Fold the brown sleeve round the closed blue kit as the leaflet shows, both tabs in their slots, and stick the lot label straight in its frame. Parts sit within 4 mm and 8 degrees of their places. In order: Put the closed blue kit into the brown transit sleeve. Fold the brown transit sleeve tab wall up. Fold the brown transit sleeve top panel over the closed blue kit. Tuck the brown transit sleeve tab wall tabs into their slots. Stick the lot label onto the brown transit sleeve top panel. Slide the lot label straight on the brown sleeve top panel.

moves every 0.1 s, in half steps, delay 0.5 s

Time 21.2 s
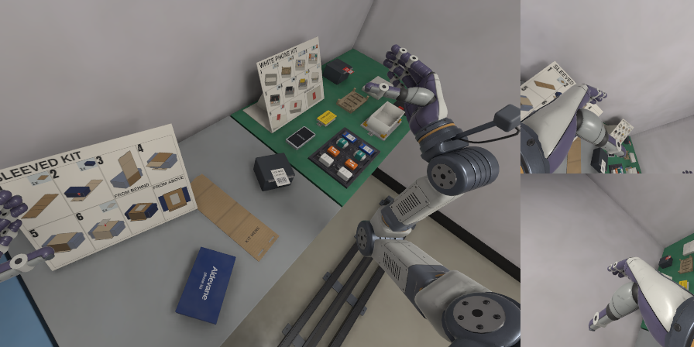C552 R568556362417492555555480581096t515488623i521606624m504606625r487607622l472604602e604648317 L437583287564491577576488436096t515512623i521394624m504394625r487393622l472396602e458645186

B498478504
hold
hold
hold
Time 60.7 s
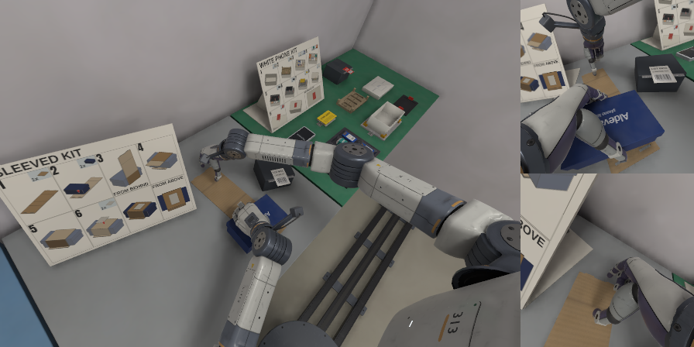C552 R481686387496599485434509574045t515507621i515589625m506544575r490540566l478539560e577619352 L525679340528590535570506428096t515518621i521399626m503400626r487399623l472395601e502654228

R496506500503496497500t500504499i501493494m500500498r500500498l500500498
R496504502503496497500t500497500i500502499m500500501r500500501l500500501 L503498501
R496506500501496497500t500496500i499504500m500500502 Lt501470506r500504501
R495504498501496497500i499504501
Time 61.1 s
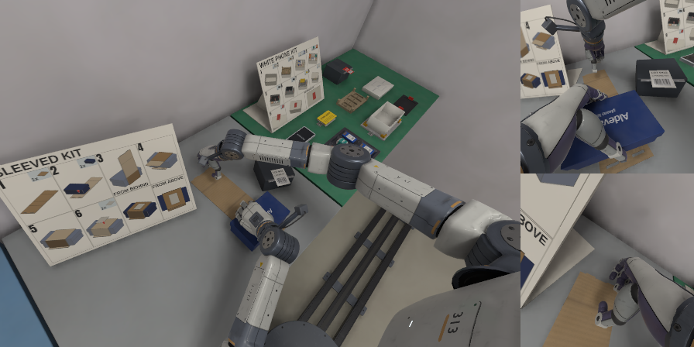C552 R480688387499599486432509573029t516516607i516578610m506544575r490540566l478539560e575619351 L527679342525588539574508433096t515518621i521399626m503400626r487399623l472395601e506656229

R497506499503496497500
R496504500503496497500
R496506500503496497500
R496504500503496497500
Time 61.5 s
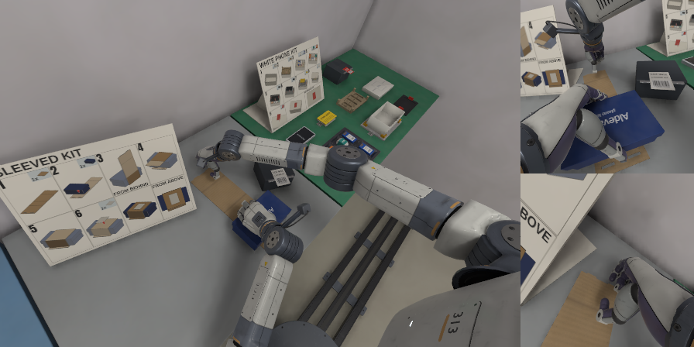C552 R480689387502599488430510571022t516521606i517572606m506544572r490540564l479539558e572619349 L528679343524588541576509435096t515518621i521399626m503400626r487399623l472395601e508657230

R497506499
R496506500501496497500
R496506500501496497500
R496504500503498497500
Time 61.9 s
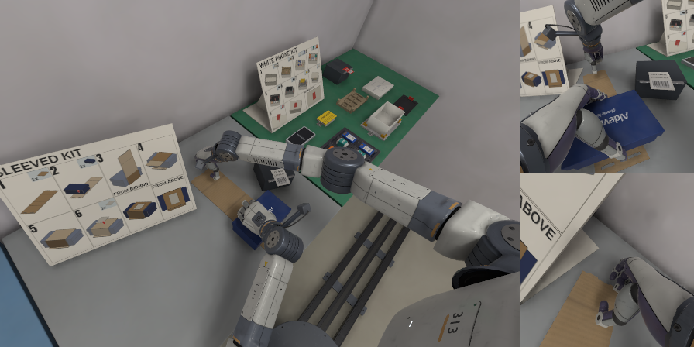C552 R479690387504599489428510569028t516517607i516577608m506544575r490540566l479539560e569619347 L528679343524588541576509435096t515517621i520398625m503399626r487399623l472395601e508657230

R497502499501498497500
R497502499501498497500 Lt500470506r501504500
hold
R499500498
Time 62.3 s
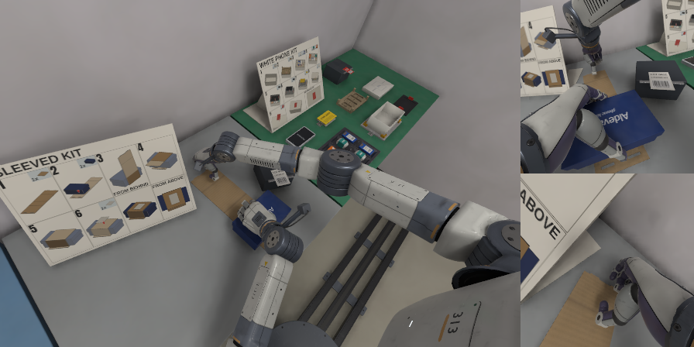C552 R478691387507599491427511567028t516517607i516577608m506544575r490540566l479539560e566619345 L528679343524588541576509435096t515517621i520398625m503399626r487399623l472395601e508657230

hold
hold
hold
R500508500 L500504500501500497500
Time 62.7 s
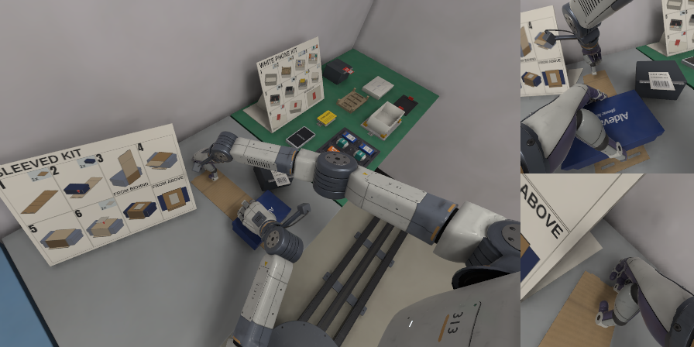C552 R477692387509599491426512566028t516517607i516577608m506544575r490540566l479539560e564618342 L528679343524588541576509435096t515517621i520398625m503399626r487399623l472395601e508657230

R500518500 L499512498
R501522497 L499518498
R502518499 L499516498
R500514500 L500514500
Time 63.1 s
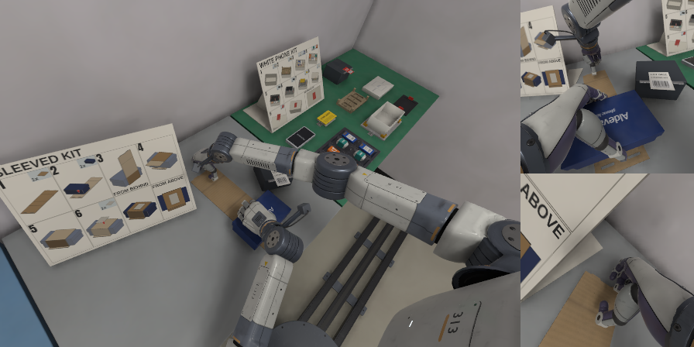C552 R477692387509599492426512566028t516517607i516577608m506544575r490540566l479539560e563618342 L528679343524588541576509435096t515517621i520398625m503399626r487399622l472394601e508657230

R500510500 L500510500
hold
L500510500
hold
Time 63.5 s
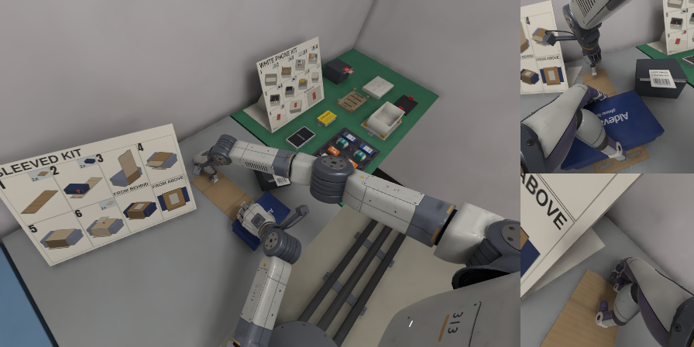C552 R477695387509599492426512566028t516517607i516577608m506544575r490540566l479539560e562619340 L528682343525588541576509435096t515517621i520398625m503399626r487399622l472394601e509657229

hold
Ri500501500
R499502503
hold
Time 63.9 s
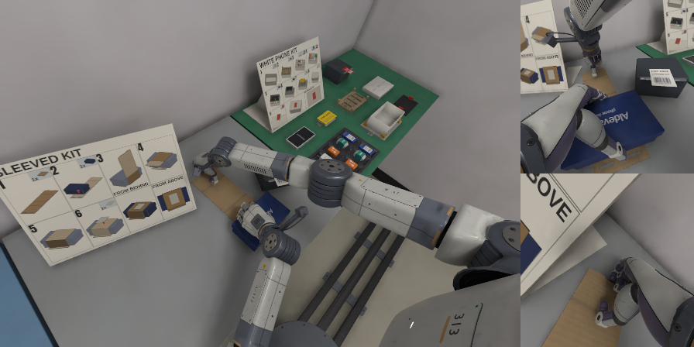C552 R477697387509599492426512566028t516517607i516577608m506544575r490540566l479539560e560620338 L528682343525587542576509435096t516517621i521398625m504399626r487399622l472394601e509658229

R499504503
Lt498469506i500514503r500505501l500500501
R499502503
hold
Ll500504502
R500502500 L500512500
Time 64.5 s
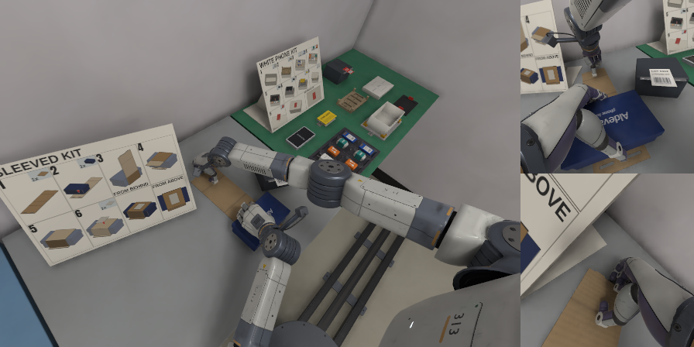C552 R477697387509599492426512566028t516517607i516577607m506544575r490540566l479539560e559620337 L528682343525587542576509435096t516517621i521398625m504399626r487399622l472394601e509658229

R505504496i499502501 L502514499
R508506494 L502516499r501504501l499500500
R509506496
R509506496
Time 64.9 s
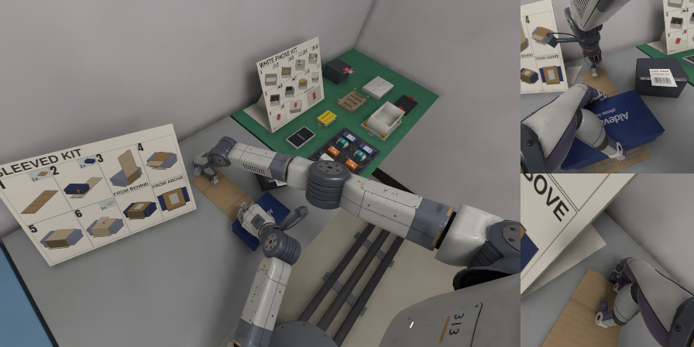C552 R477697388509599492426512566028t516517607i516576607m506544575r490540566l479539560e558620336 L528682343525587542576509435096t516517621i521398625m504399626r487399622l472393601e509658229

R507506497
R505506498i500499500
hold
R504504498500500500500
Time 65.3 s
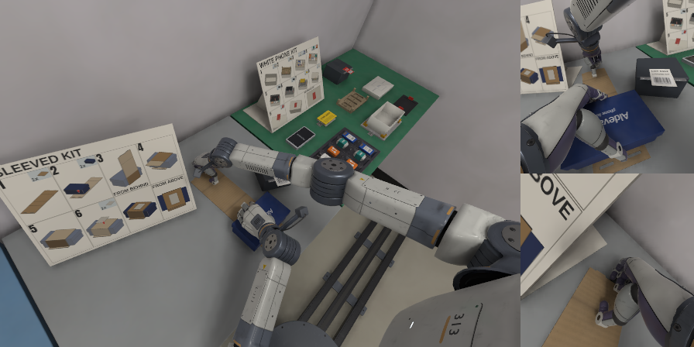C552 R478697387509599492426512566029t516517607i516578607m506544575r490540566l479539560e562621339 L528682343525587542576509435096t516517621i521398625m504399626r487399622l472395601e509658229

R504502498503500503500i500497500
R504496500505500506500
R504492500509500509500 L500516500498498501500
R505488498510500513500i501495500
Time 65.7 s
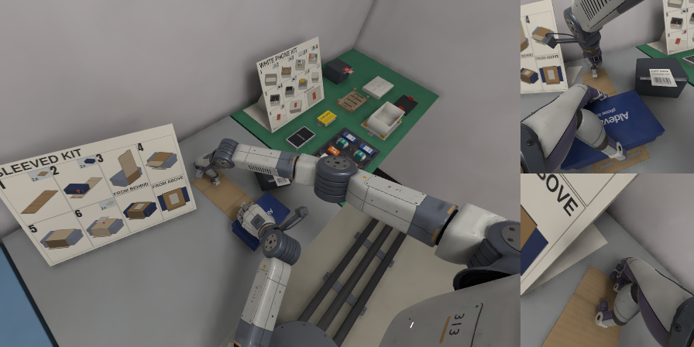C552 R479697386509599492426512566030t516517607i516579608m506544575r490540566l479539560e565621342 L528682343525587542576509435096t516517621i521398625m504399626r488399623l472394601e509658229

R507488497511500515500i501495499e548500533
R507490497514500516500i501494499e546500529
R508490494517500519500i500493498
R511490491519500522500i500492498
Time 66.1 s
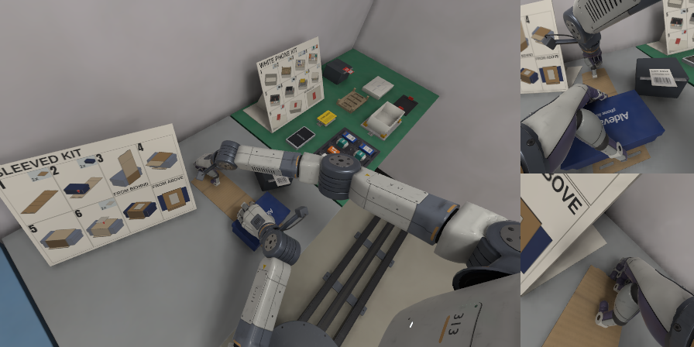C552 R479696386506600495425507566030t516517607i516580608m506544575r490540566l479539560e569622345 L528682343525587542576509435096t516517621i521398625m504399626r488399623l472394601e509658229

R515490489520500524500i501491498
R517490488519500522500 Lt497469506l500502501
R519490485515500519500i501489497
R519490483511500515500i501489496
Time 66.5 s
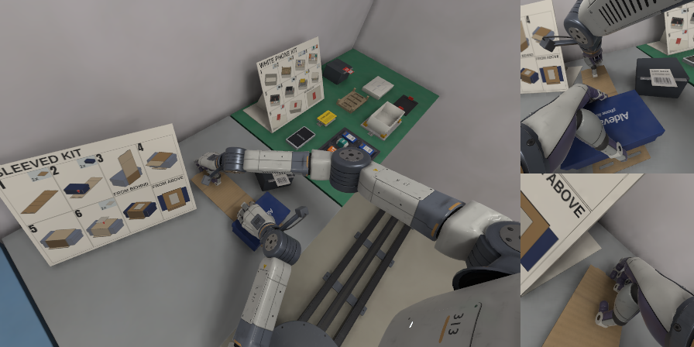C552 R479693386497600504425495566030t516517607i516580609m506544575r490540566l479539560e577622351 L528683343525587542576509436096t516517621i521398625m504399626r488399623l472394601e509658229

R518486485507500510500i500499499
R516488486i499505501
R518492485
R516494486i499503501e518492510
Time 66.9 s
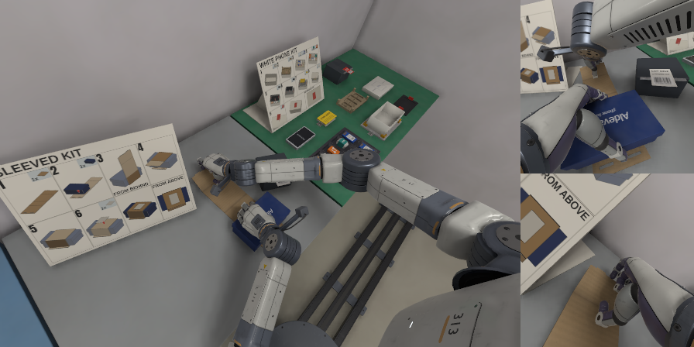C552 R481690384480596519428472564029t516517607i516579608m506544575r490540566l479539560e587626354 L528683343525587542576509436096t516518621i521398625m504400626r488399623l472395601e509658229

R513496490
R508498494
Ri500501500
hold
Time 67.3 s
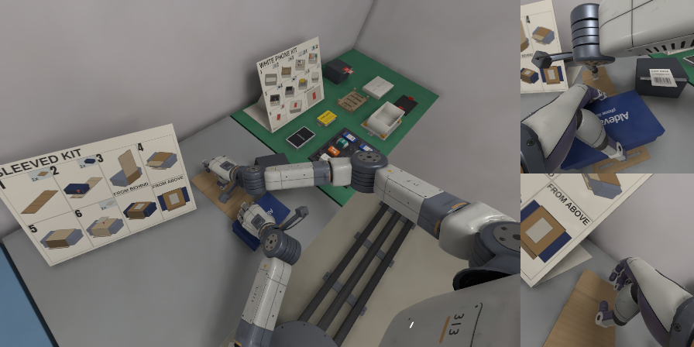C552 R485687381474594523430466562027t516517607i516575607m506544575r490540566l479539560e595628356 L528682343525587542576509436096t516518621i522398625m504400626r488399623l472395601e509658229

R499502503
hold
R497502503499500498500
R490504511494500492500
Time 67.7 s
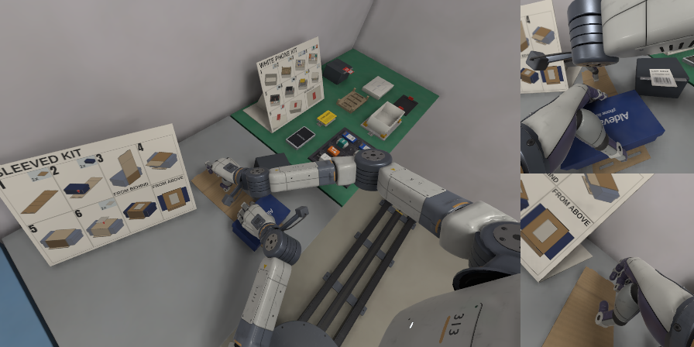C552 R488686378474594523430466562028t516517607i516576607m506544575r490540566l479539560e598627357 L528683343525587542576509436096t516518621i522398625m504400626r488399623l472395601e509658229

R481506520487500486500 L500518500
R468506530481500478500 L500520500e498500496
R460508538476500471500 L500522500
R458508539473500470500
R462514537473500470500
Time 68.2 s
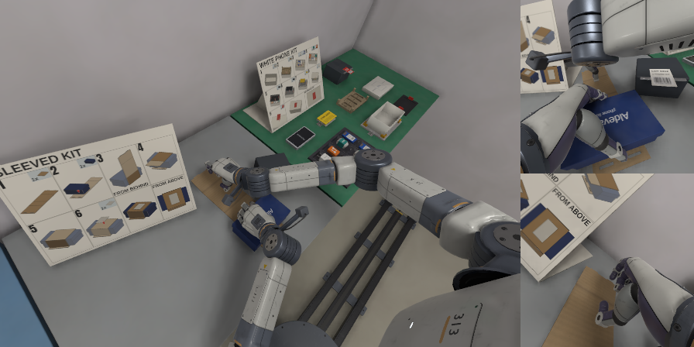C552 R487686379475594522429467563029t516517607i516577607m506544575r490540566l479539560e598627357 L528682343525587542576509436096t516518621i521398625m504399626r488399623l472395601e509658229

R472524526478500475500
R485534516483500481500
R498534505490500487500 Lr500503500l499502501
R504526500495500494500
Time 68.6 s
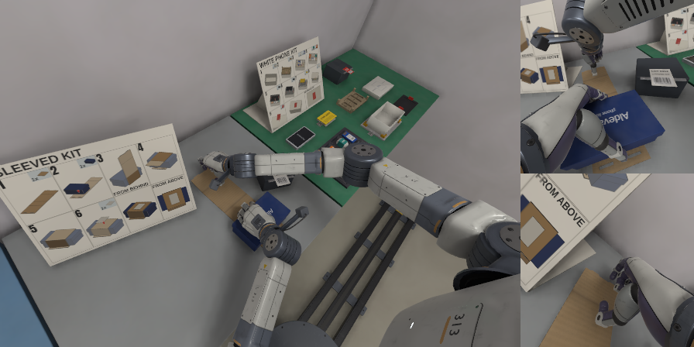C552 R482687384491599509426488566029t516517607i516577607m506544575r490540566l479539560e586622356 L528683343525587542576510436096t516517621i522398625m504399626r488399623l472395601e509658229

R508516498498500496500 L500522500
R510510498 Lm501507500r500504501
R509500496504500505500
R509496496509502511500
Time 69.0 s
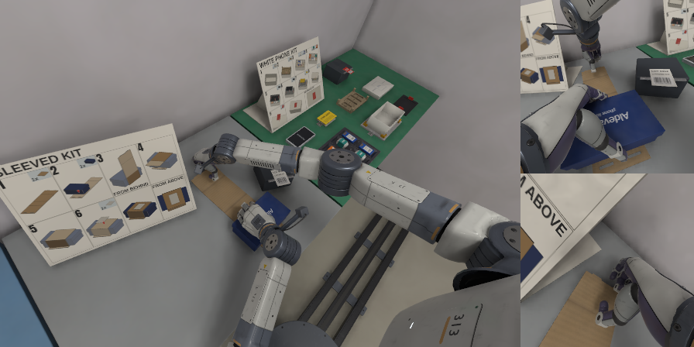C552 R477691387506600495425508566029t516517607i516577607m506544575r490540566l479539560e567619345 L528683343525587542576510436096t516517621i522398625m504399626r488399623l472395601e509658229

R511492495517502519500i500499500
R510490493520500524500i500498500
R514488492521500526500i500497500
R515488489523500527500i500496499e563510528
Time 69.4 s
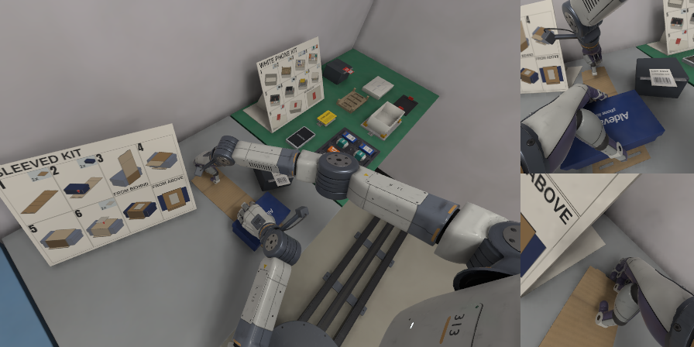C552 R479694386509599493426512566029t516517607i516578607m506544575r490540566l479539560e565620343 L528683343525587542576510436096t516517621i522398625m504399626r488399622l472395601e509658229

R516488486522500525500
R516490486520498524500i500501500
R517490488515500518500i500501500
R517490488510500513500
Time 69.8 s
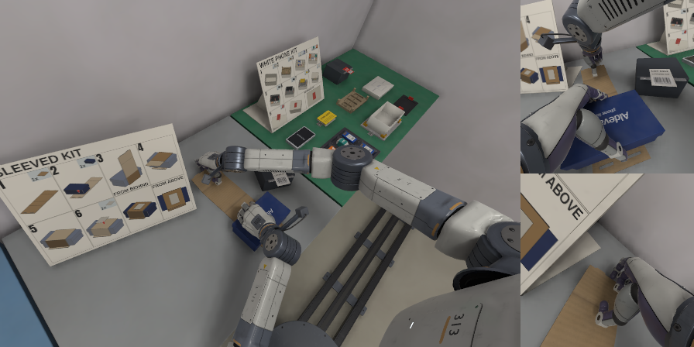C552 R480692385495600505426493566030t516517607i516579608m506544575r490540566l479539560e577621352 L528683343525587542576510436096t516518621i522398625m504399626r488399622l472395601e509658229

R516492486
R517492488
R517496488
R516498491500500500500
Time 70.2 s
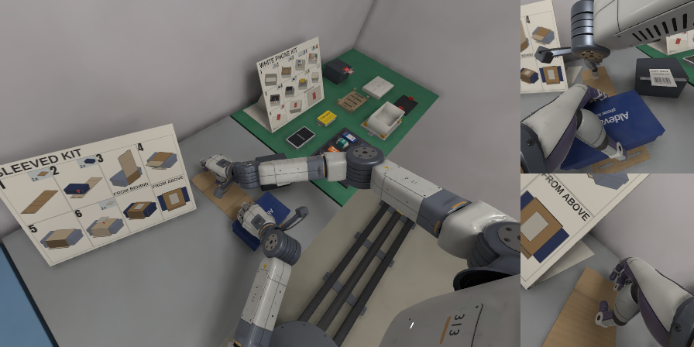C552 R483689383478596520428471563029t516517607i516577607m506544575r490540566l479539560e590624356 L528683343525587542576510436096t516517621i522398625m504399626r488399622l472395601e509658229

R508500494
hold
hold
hold
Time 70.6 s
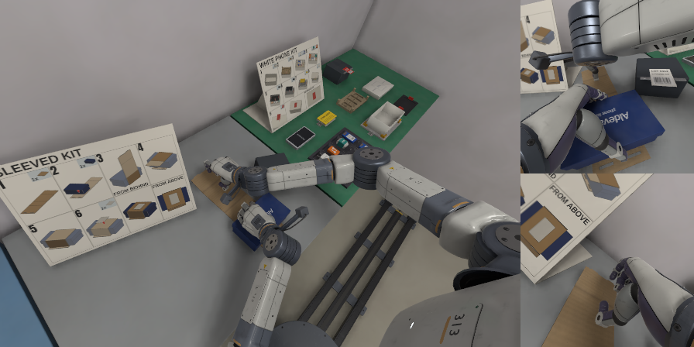C552 R486687380475594523430466563029t516517607i516577607m506544575r490540566l479539560e596626357 L528683343525587542576510436096t516517621i522398625m504399626r488399622l472395601e509658229

hold
hold
R499504503
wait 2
Lt496469506i499513503l500502502
hold
R497504503
R491504509495500494500 Ll499507504
R481506517488500488500
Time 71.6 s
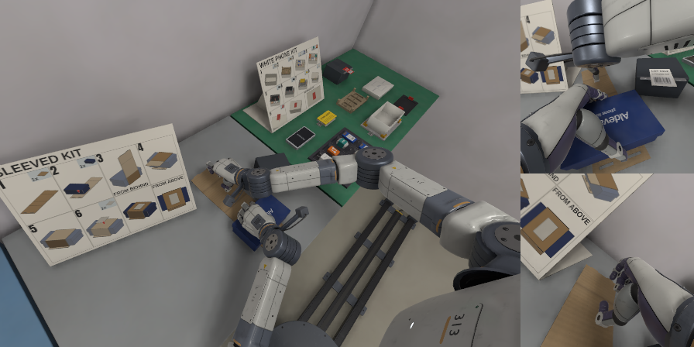C552 R488686378474594523430466562029t516517607i516577607m506544575r490540566l479539560e598626358 L528683343525587542576510436096t516517621i522398625m504399626r488399622l472395601e509658229

R471506529482500480500e443464500
R465508534477500473500 Li499512503r500503500l500505503
R460504538473500470500
R461508535473500470500
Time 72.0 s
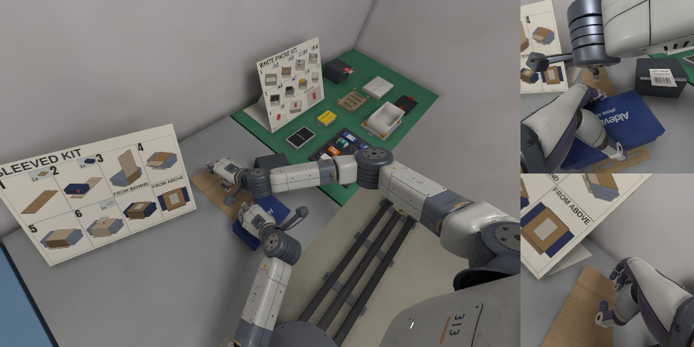C552 R488686378475594523430466563029t516517607i516577607m506544575r490540566l479539560e598626358 L528683343524587542576510436096t516518621i522398626m504399626r488399622l472394601e509658229

R465516529478500475500
R474526521482500480500 Lt495468506r500504501l499506504
R486536513487500486500
R495534509491500491500
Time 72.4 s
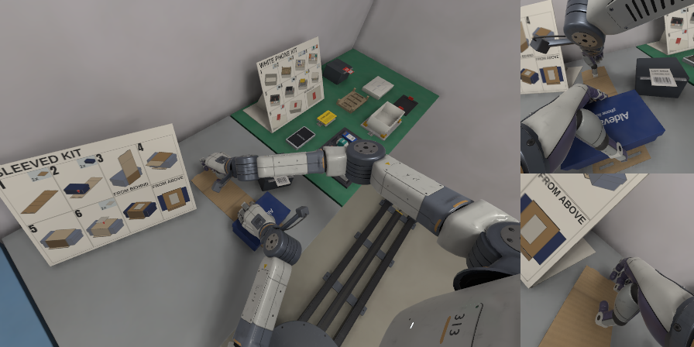C552 R483687383490599510426486566029t516517607i516577607m506544575r490540566l479539560e588620357 L528683343524588542576510436096t516518621i521398626m504400626r488399622l472394602e509658229

R503528503
R508516498
R509506496
R509500496
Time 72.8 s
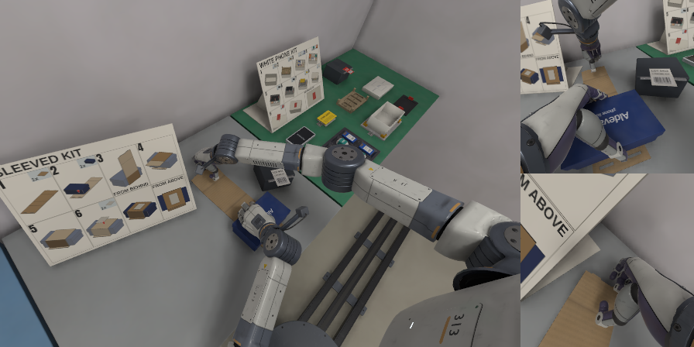C552 R478691387506600494426508566029t516517607i516577607m506544575r490540566l479539560e569617348 L528683343524588542576510436096t516518621i521398626m504400626r488399622l472395602e509658229

R506494495
R505490498
R505488498i500498500
R507488497
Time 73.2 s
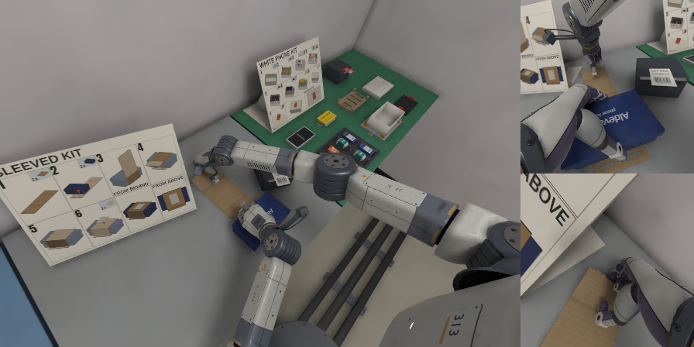C552 R478695387509599492426512566029t516517607i516577607m506544575r490540566l479539560e563619342 L528683343524588542576510435096t516518621i521398626m504400626r488399622l472395602e509658229

R507486497i500497500
R507488497i500496500
R507490497
R505492498i501495499
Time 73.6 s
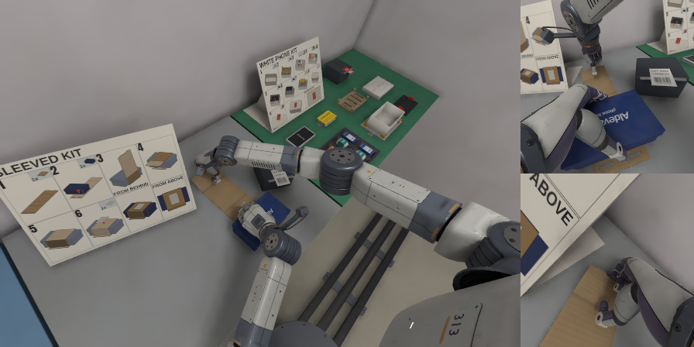C552 R480693386509599492426512566030t516517607i516579607m506544575r490540566l479539560e568618346 L528683343524588542576510436096t516518621i521398626m504400626r487400622l472395602e509658229

hold
Ri501494499
hold
hold
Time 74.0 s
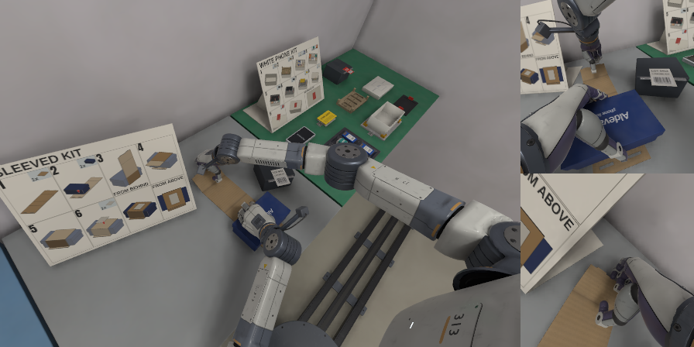C552 R481690385509599492426512566030t516517607i516580608m506544575r490540566l479539560e571617349 L528683343524588542576510436096t516518621i521398626m504400626r487400622l472395602e509658229

Ri500495499
R502504499i500495499
R504504498 Lt494468506m500507501r501504500l499505503
R507502497e509492509
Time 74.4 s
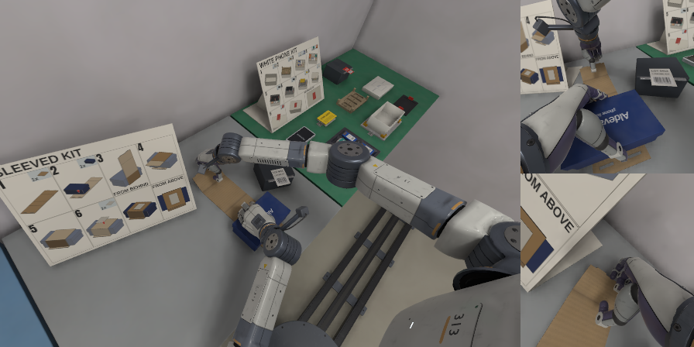C552 R481689384509599492426511566029t516517607i516578608m506544575r490540566l479539560e573616351 L528683343524588542576510436096t516518621i521398626m504400626r487400622l472395602e509658229

R508500494500500500500
R511498491503500501500i500495500
R513500490508500507500
R517502488513500514500
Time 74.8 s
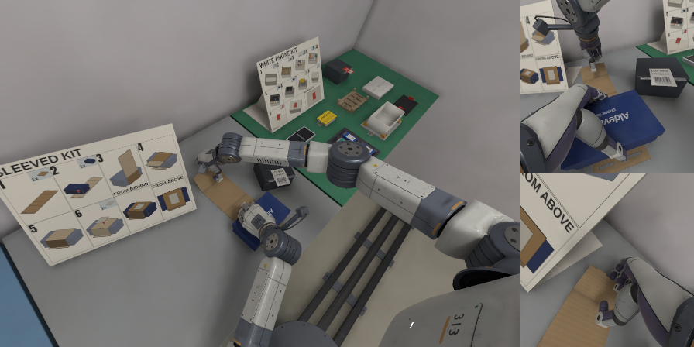C552 R482688384509599492426511566029t516517607i516577607m506544575r490540566l479539560e573616351 L528683343524588542576510436096t516518621i521398626m504400626r487400622l472395602e509658229

R520504486518500520500i501494499
R521508484520500524500
R523510483522500525500
R523514483523500527500
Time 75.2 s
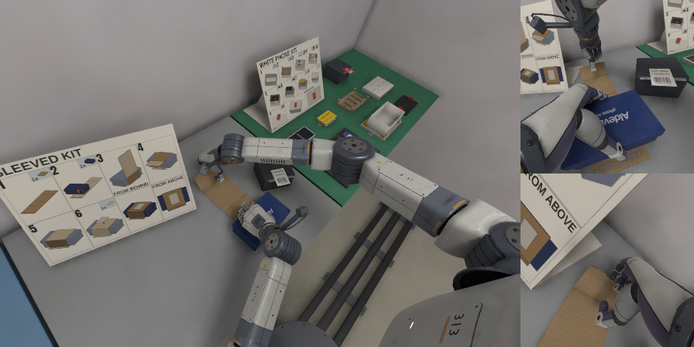C552 R483687383507600494426509566029t516517607i516578608m506544575r490540566l479539560e575615353 L528683343524588542576510436096t516518621i521398626m504400626r488400622l472394602e509658229

R519516485521500526500
R514516487516500521500i500496501
R509516491510500513500
Ri500497501
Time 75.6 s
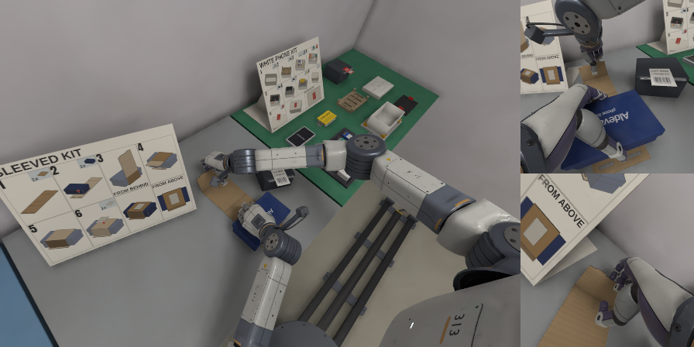C552 R485685381492599508426488566028t516517607i516577607m506544575r490540566l479539560e586616358 L528683343524588542576510436096t516518621i521398626m504400626r488400622l472394601e509658229

Ri500498501
hold
Li499511502r500505501l500506504
Ri500499501
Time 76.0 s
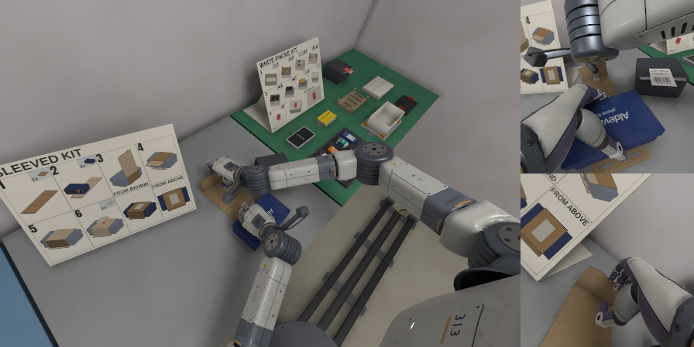C552 R488685378475594522430466563028t516517607i516575607m506544575r490540566l479539560e596623359 L528683343524588542576510436096t516518621i521398626m504399626r488399622l472394601e509658229

R497508503498498496500e493490503
R494496505495498494500 L499518498l500505503
R487488510489500490500i500498501 L499514498
R481480515481498487500 L499510498
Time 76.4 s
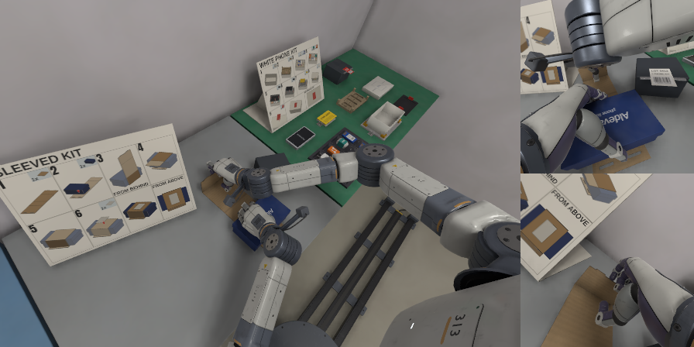C552 R488685378473593524431464563028t516517607i516575607m506544575r490540566l479539560e598624359 L528683343524588542576510436096t516518621i521398626m504399626r488399622l472394601e509658229

R475482518474498486500i500499500 L500510500t497484504i500505501m500503500r500502500l500502501
R473488519469498485500 Lt501500500i500499500m500499500r500499500l500499500
R473494519469498485500i500501500 Lt500502499i500497499m500498500r500498500l500498499
R475496522467496486500i500501499 Lt500504497i500495498m500496499r500497500l500497498
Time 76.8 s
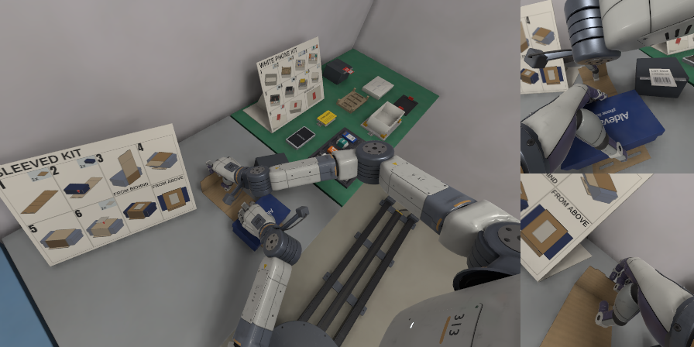C552 R488685379476595521429468563028t516517607i516576608m506544575r490540566l479539560e597622359 L528682343524588542576510436096t516518621i521398625m504400626r488400622l472395602e509658229

R476496520470496487500 L496502495t499507495i500488493m500487494r500487495l500495496
R480496514476498491500i500501499 L491490489t499514490i499476484m500480488r500479488l497482482
R487498506484500494500i500501500 L481476482t498514488i500475481m500479486r500478485l496481480
L473470475499502498500t499508491i500485488m500487490l497488488
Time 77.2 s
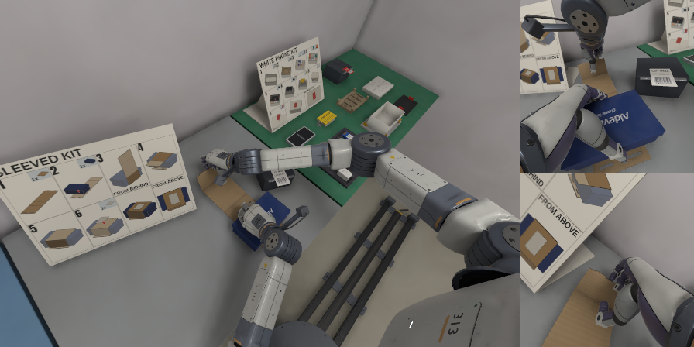C552 R484682381485599503426487566028t516517607i516575608m506544575r490540566l479539560e590615360 L528683344524588541576510436096t517519620i521397625m504398626r487399622l472394601e509658229

L465476467500508496500i500496496m500492493r500492493
L453492460498514492500t500500499r500496497e447484452
L442508454498518490500e438478441
L436516450495520489500
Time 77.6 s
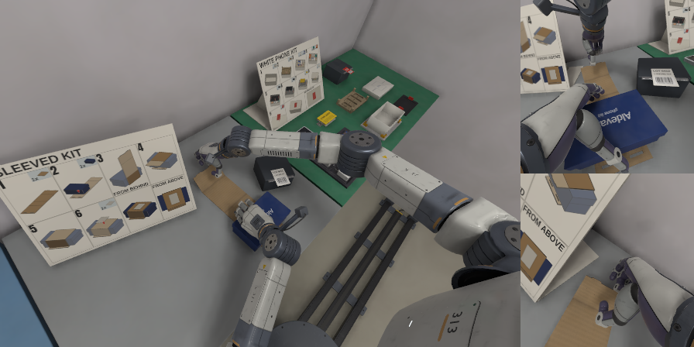C552 R479681384493598484425505565028t516517607i516577607m506544575r490540566l479539560e580612357 L527681342524588541576509436096t516532612i521379614m504381617r487381614l471381591e508658229

L442516454497520488500
L456512465498516492500
L475510479498510495500
hold
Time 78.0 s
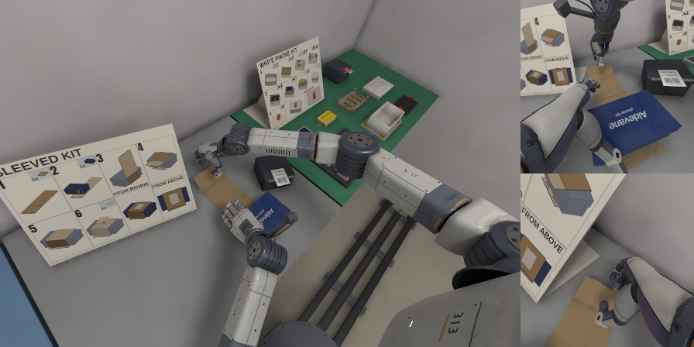C552 R479681384494598482425507566029t516517607i516577608m506544575r490540566l479539560e579613356 L519678335530587539572506431096t515536606i521370607m504370608r487370605l469375583e501656222

hold
hold
hold
hold
